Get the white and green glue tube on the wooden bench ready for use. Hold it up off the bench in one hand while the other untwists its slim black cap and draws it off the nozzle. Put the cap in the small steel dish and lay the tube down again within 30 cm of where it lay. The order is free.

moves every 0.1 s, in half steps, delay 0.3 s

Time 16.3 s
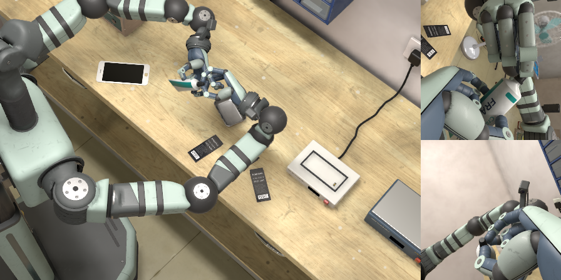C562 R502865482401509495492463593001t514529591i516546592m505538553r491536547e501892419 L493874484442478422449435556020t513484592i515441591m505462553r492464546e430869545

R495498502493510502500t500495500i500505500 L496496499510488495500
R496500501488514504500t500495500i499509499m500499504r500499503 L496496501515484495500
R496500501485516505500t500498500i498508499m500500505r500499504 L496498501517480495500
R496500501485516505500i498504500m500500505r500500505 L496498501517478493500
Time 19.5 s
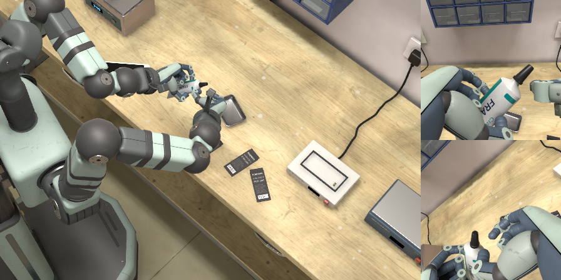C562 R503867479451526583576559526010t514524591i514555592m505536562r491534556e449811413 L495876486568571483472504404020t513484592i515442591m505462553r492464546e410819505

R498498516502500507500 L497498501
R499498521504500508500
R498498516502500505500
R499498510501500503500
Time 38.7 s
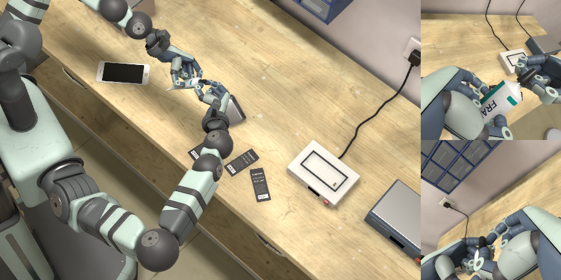C562 R504865484438504578572541556001t514527591i516544592m505537555r491535548e480849369 L495875486530543415427452451019t513483591i514441592m505462553r492464546e404839552

Rt502517490i503485489
Rt501509496i501492495
Rt500500501i500499500
R496498501t500499500i499500500 Lt500495497
Rt500498500i497501499
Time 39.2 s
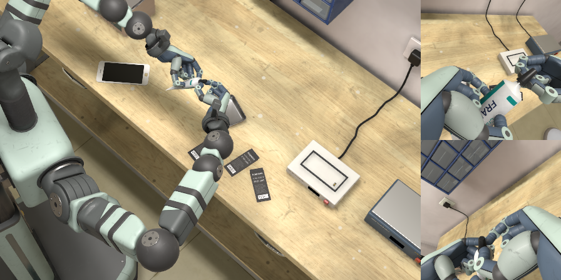C562 R504865484438504578572541556002t514527591i516545592m505538553r491536547e480849369 L495875486530543415427452451019t513483591i514441592m505462553r492464546e404839552

Ri499502500
Rt500498500i499502500
Rt500495500i499506500m500499502r500499501
Ri499509499m500499505r500499504
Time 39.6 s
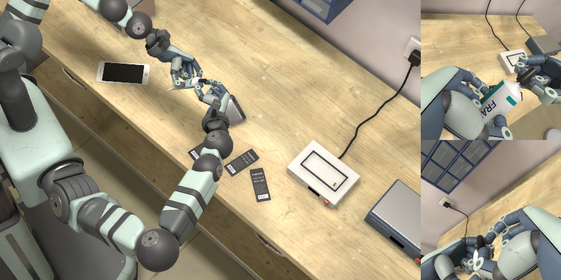C562 R503865484438504578572541556003t514526591i516545592m505538553r491536547e480849369 L495875486530543415427452451019t513483591i514441592m505462553r492464546e404839552

Rt500498499m500499506r500499504
Rt500501500m500500505r500499505
Rt500502500m500500504r500499504
R496498499m500500503r500499504
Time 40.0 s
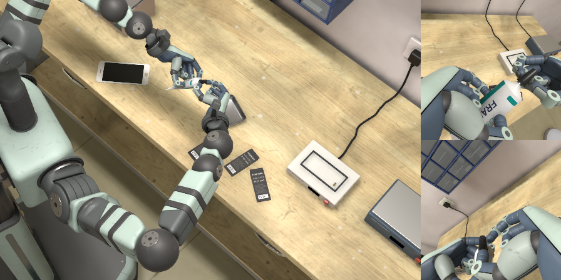C562 R503865484438504578572541556010t514522591i515552592m505537556r491535549e480849369 L495875486530543415427452451019t513483591i514441592m505462553r492464546e404839552

R494498498
R494496498
Rm500500501
R496498501
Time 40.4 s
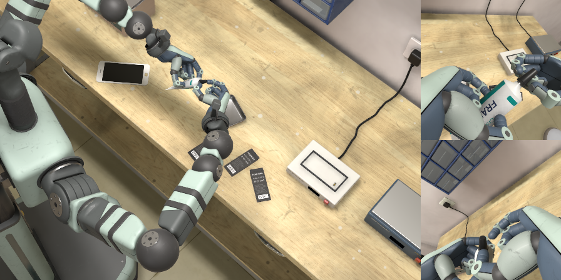C562 R503865484438504578572541556010t514523591i515555592m505536561r491534555e479849368 L495875486530543415427452451019t513483591i514441592m505462553r492464546e404839552

hold
hold
hold
hold
R497496503
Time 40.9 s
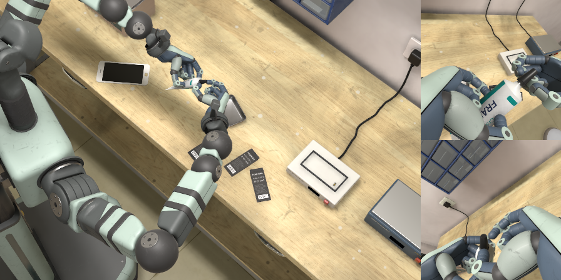C562 R503865484438504578572541556010t514524591i515555592m505536562r491534555e479849368 L495875486530543415427452451019t513483591i514441592m505462553r492464546e404839552

hold
R497498503
R497498503
hold
Li502510496
Rt500501500i500498500
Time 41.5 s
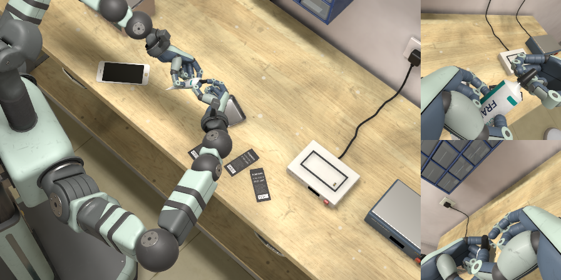C562 R503865484438504578572541556010t514524591i515555592m505536562r491534555e479849369 L495875486530543415427452451019t513483591i514441592m505462553r492464546e404839552

Rt500505500i500495500
Ri500495500
Ri500495500
Rt500497500i501495500
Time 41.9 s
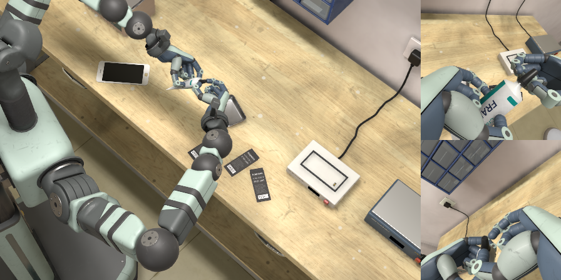C562 R503865484438504578572541556006t514526591i515552592m505536562r491534555e479849369 L495875486530543415427452451019t513483591i515441591m505462553r492464546e404839552

Ri501495500
Ri501495500
Rt500500499
Rt501507497i501495496m500500499r500500499
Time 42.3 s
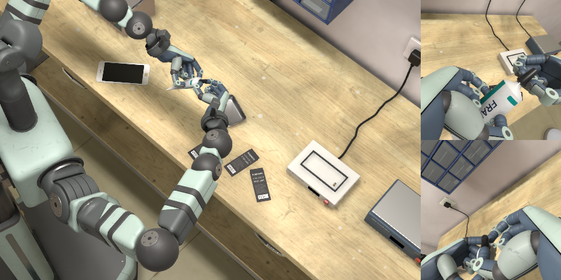C562 R503865484438504578572541556004t514525591i516546592m505536562r491534555e479849369 L495875486530543415427452451019t513483591i515441591m505462553r492464546e404839552

Rt502513494i502491492m500500497r500500497
Rt502516492i503487489
Ri503486490m500500497
Rt501517491i503485490m500500497r500500498
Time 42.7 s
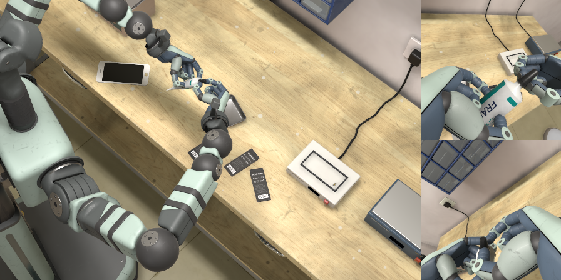C562 R503865484438504578572541556003t515526590i516546592m505536561r491534554e479849369 L495875486530543415427452451019t513483591i515441591m505462553r492464546e404839552

Rr500500498
Rm500500497r500500498
hold
R497498501506494496500t500517490m500500497r500501498 L497498501495506502500
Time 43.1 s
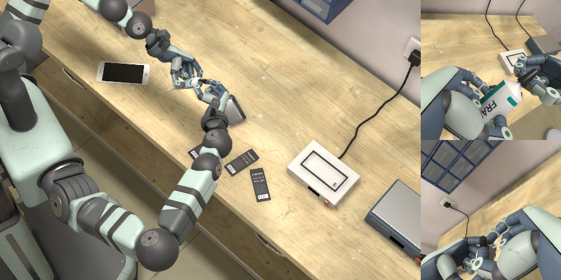C562 R503865484438504578572541556002t516526591i516545592m505536557r492534551e480849369 L495875486530543415427452451019t513483591i515441591m505462553r492464546e404839552

R497498501511486493500 L497500501487514506500
R499500504521474488500t501517490i503485490r500501498 L500500500480524510500
R500498506529464485500m500501499r500501498 L500500500474534514500
R500498506534458482500 L499502502469538516500
R498498506536458481500 L499502502466540518500
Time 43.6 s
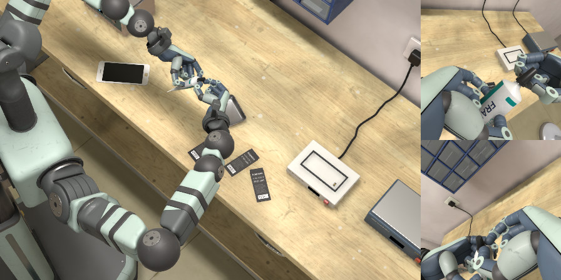C562 R503864484430501571568532567000t515528591i516544591m505536554r491535549e483851371 L495875485519536409425445463018t512483591i515442591m505462553r492464546e405843554

R497498503536458481500 L497502501466540518500
R497496503535456481500 L498502499469540516500
R496496505535456481500 L498502499468540518500
R494494506535458481500 L498504499466540518500
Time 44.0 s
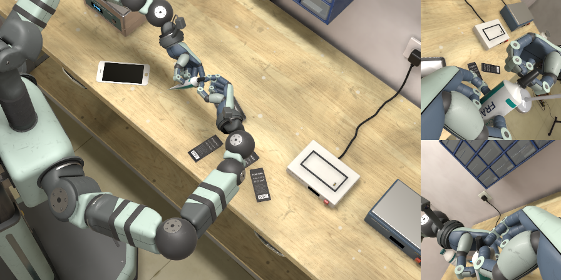C562 R503864485413497549548507587000t514528591i516543592m505537553r491535547e493860383 L494874485490516402427432496018t511483591i515442591m505462553r492464546e412853556

R492496506531462484500t502513494i502489492r500501500 L496502499469536514500t503495497i500509497
R492498506526468486500t502511496i502492495 L496502499476530515500
R495498502523472489500t502511495i502492494m500500501r500500501 L495500496479526512500
R496494501518478492500t502512494i502491493 L496498494482520508500
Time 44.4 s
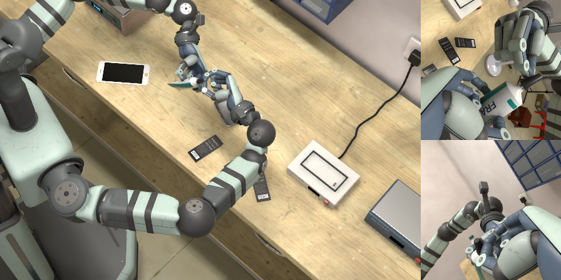C562 R502864485401503515514475596000t514532589i517540590m505537553r491536547e502877402 L493874485458486410443427538018t511483591i515442591m505462553r492464546e423864551

R496494499513484494500t502512493i502490492 L497500497489514507500
R497492497t502513493
Rt503513492i503489491 L496498499499502502500
R494494500t503514492m500500499r500500499
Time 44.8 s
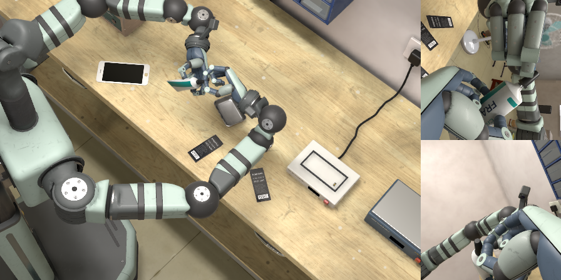C562 R503864485400508500497463593000t514533590i516540591m505537554r491536548e502889416 L493874485447472420454430554019t513483591i514442591m505462553r492464546e430870546

Rt503514491i503488490
Rt502509494i502492494m500500498r500501498
Rt501504497i501497497m500500498r500501498
Rt501500500i501500500m500501498
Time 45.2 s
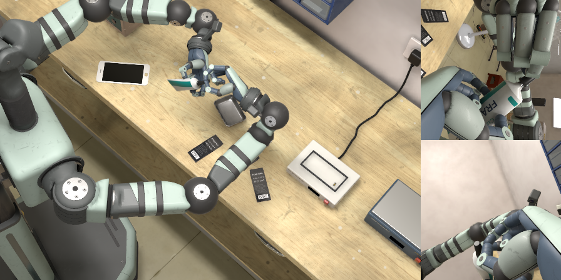C562 R503863484400509498495461592000t514533590i516541591m505537553r491536547e502889417 L493873485446471421456429556019t513483591i514442591m505462553r492464546e430871545

R496500499i500501500m500500501r500500501
R498502499t500499500i499502500m500500503r500499502
R498502499502502501500t500495500i499507500m500499505r500499504 L496498501
R496502499504502501500t500491501i498513501m500500505r500498507
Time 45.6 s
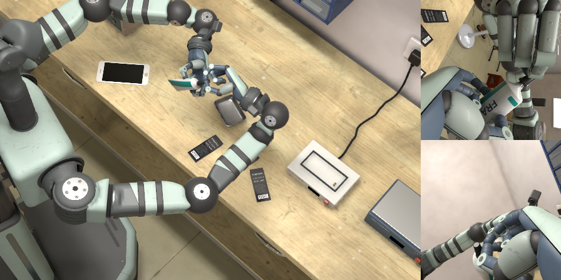C562 R503863484400509498495461592000t514532590i517541591m505538551r491537546e502889417 L493873485446471421456429556019t513483591i514442591m505462553r492464546e430871545

R495504496506504502500t500491501i498513501m500499507r500499506
R493504495506504502500m500500506r500499505
R493504495506504500500i499503500m500500504
R491502497506504500500
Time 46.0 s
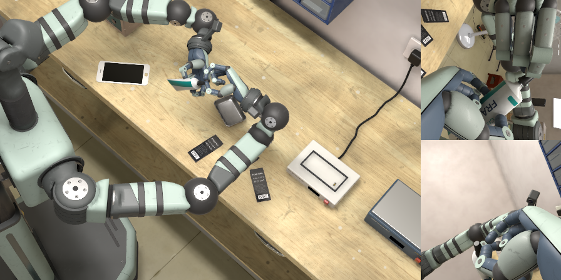C562 R503864484400508500497459591008t514525590i515553592m505537558r492534553e502890416 L493873485446471421456429556019t514483591i514442591m505462553r492464546e430870545

R486498497504502501500t500501500i500499500
R484494496t500501500
R486492497
R490494499
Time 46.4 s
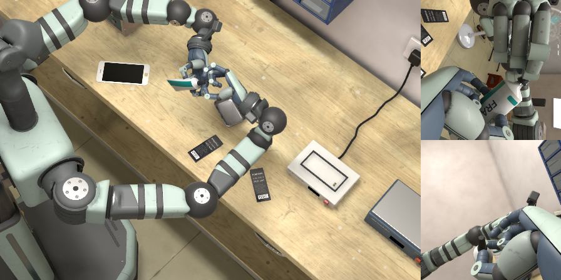C562 R502865483400507503499455589012t514522591i514556592m505537562r492534555e502890413 L493873485446471421456429556019t514483591i514442591m505462553r492464546e430870545

hold
R494498500
hold
hold
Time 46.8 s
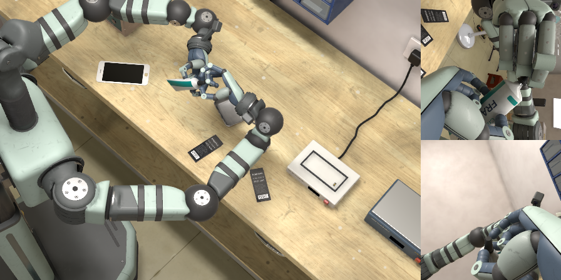C562 R501864483400507503499455589011t514523591i514556592m505537562r492534555e502889412 L493873485446471421456429556019t514483591i514442591m505462553r492464546e430871545

hold
R497498501
R499500504 Lt499494497i502510497
hold
R497500503
hold
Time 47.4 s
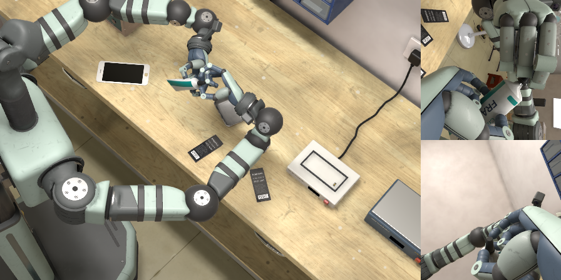C562 R501864483400507503499455589011t514523591i514556592m505537562r492534555e502889412 L493873485446471421456429556019t514483591i514442591m505462553r492464546e430871545

hold
Rt500501500i500498500
Rt501504500i501495500
hold
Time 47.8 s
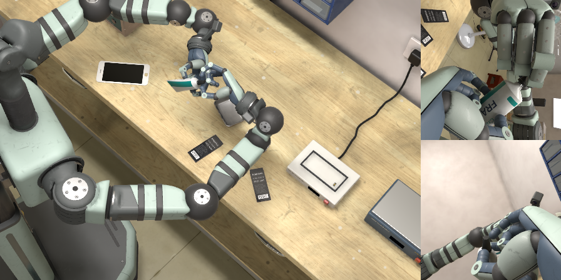C562 R501864483400507503499455589010t514523591i514555592m505537562r492534555e502890413 L493873485446471421456429556019t513483591i515441591m505462553r492464546e430871545

Rt500504500i500495500
Ri500495500
Ri501495500
Rt500499500i501495500
Rt500499499i500499499
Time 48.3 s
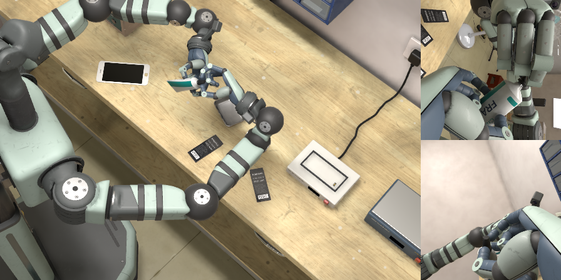C562 R501864483400507503499455589003t514527591i515549592m506537562r492534555e502890413 L493873485446471421456429556019t513483591i515441591m505462553r492464546e430871545

Rt501503497i501497497m500500499r500500499
Rt501507496i501494496m500500497r500500497
Rt501507497i501494496
Rt501509497i501492496m500500497
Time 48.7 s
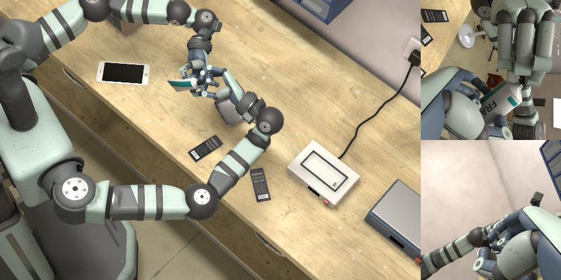C562 R501864483400507503499455589003t514526591i516547592m506537562r492534555e502890413 L493873485446471421456429556019t513483591i515441591m505462553r492464546e430871545

Rm500500497r500500498
Rr500500498
Rm500500497r500500498
hold
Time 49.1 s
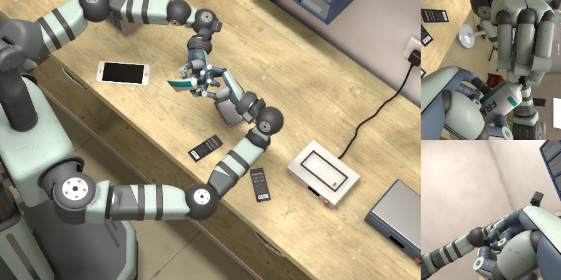C562 R501864483400507503499455589002t515527590i515547592m506537559r492534552e502890413 L493873485446471421456429556019t513483591i515441591m505462553r492464546e430870545

R496496499m500500498r500501498
R499494497m500500498
R501492498
R501492496m500501498r500501498
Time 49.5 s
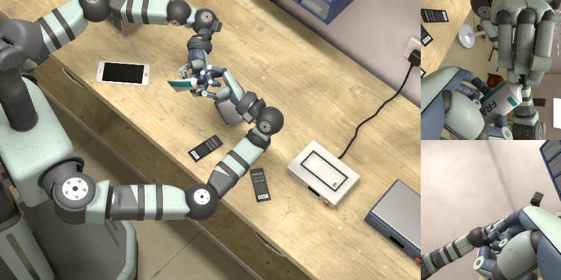C562 R501864483400507503499455589002t515527591i515547592m506537555r492534550e502890413 L493873485446471421456429556019t513483591i515441591m505462553r492464546e430870545

R499492496
R499494497t501509495i502491495
hold
hold
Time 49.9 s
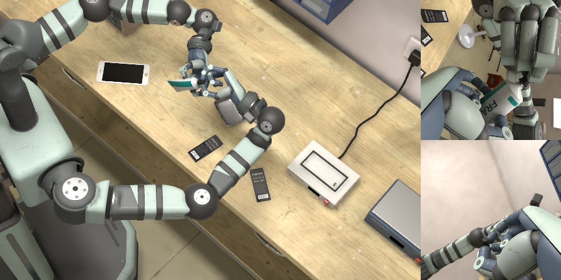C562 R502863483400507503499455589001t515528591i516546592m506538553r492536548e502890413 L493873485446471421456429556019t513483591i515441591m505462553r492464546e430870545

hold
Rt500504499i499496498
Rt499500500i499500500
Rt500499500i500501500
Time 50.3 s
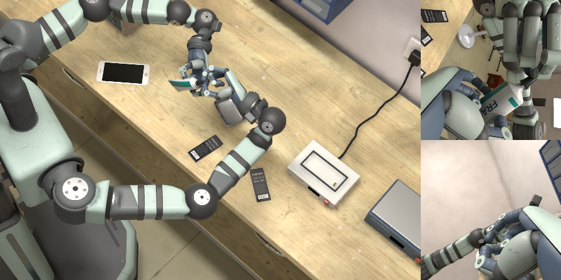C562 R502863482400507503499455589000t514529590i518545592m506538553r492536547e502890413 L493873485446471421456430556019t513483591i515442592m505462553r492464546e430870545

hold
Rt501498500i501502500
Rt500498500i500502500
Rt500495500i500505500
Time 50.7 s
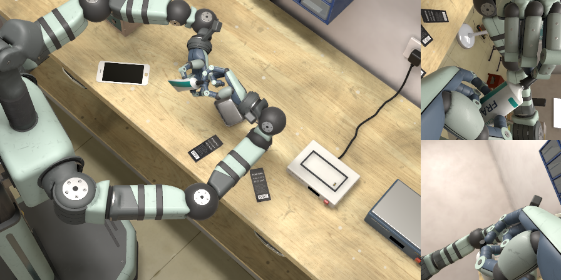C562 R502862482400507503499455589001t514528590i517546592m506538553r492536547e502890413 L493873485446471421456429556019t512483591i515442592m505462553r492464546e430870545

Rt500493501i499509500m500499504r500499504
Rt500496500i498508500m500500505
Rt500499500m500500505r500500505
Ri498502500m500500505r500499505
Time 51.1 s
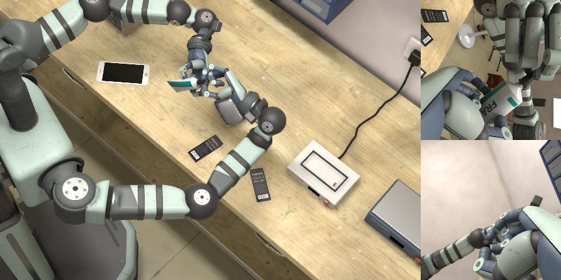C562 R502862482400507503499455589010t514523590i517553592m506537555r492535549e502890413 L493873485446471421456429556019t513483591i515442591m505462553r492464546e430871545

Rm500499504
Ri499500500m500499504r500499503
hold
R494498500497504501500 L496498501503496497500
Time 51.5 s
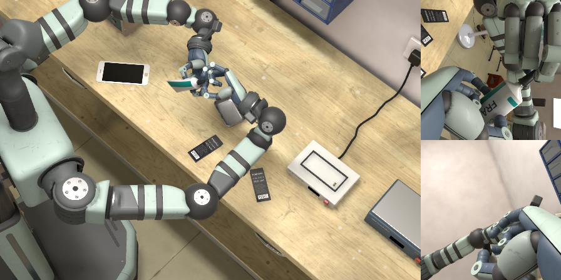C562 R502862482400507503499455589011t514523590i515556592m506537561r492534554e502890413 L493873485446471421456429556019t513483591i515442591m505462553r492464546e430871545

R494498500492510506500 L496498501508490494500
R492498497487518508500 L496496501514484490500
R491498497481524512500e497438425 L496496501519476488500
R491500495478528515500e486432414 L496496501522472485500
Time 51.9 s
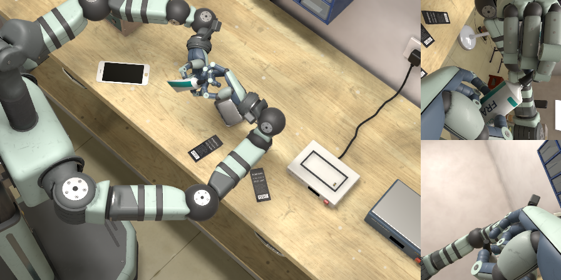C562 R502862483400504508505459591011t514523590i514556592m506536562r492534555e502887410 L493874485449476417452428550019t513483591i515442591m505462553r492464546e429869547

R493504495472534518500e477432411 L494496500528468482500
R493504495469540521500 L496496501533462480500
R493504495467542522500 L496496501535458479500
R493504495465542521500 L496494501535458479500
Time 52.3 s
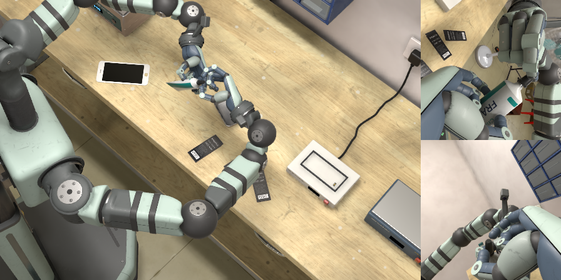C562 R501862483404497527527475593011t514523590i514556592m506536562r492534556e499872391 L493874485465495407437428528019t513483591i515442592m505462553r492464546e420861553

R492504497468536518500 L496496501528464480500
R494502498476528515500 L497498501522472485500
R497502501487516508500 L499498502513482492500
R499500502495506502500
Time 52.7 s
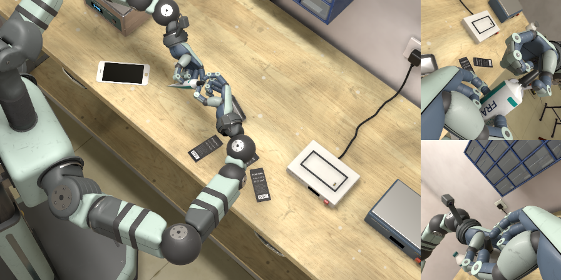C562 R501863482417492555555504583011t514523590i514556592m506536562r492534556e489862374 L493875484495522403423437490019t513483591i515442592m505462553r492464546e409850556

L498500499501498498500
L498498499501500498500
hold
Lt501494497
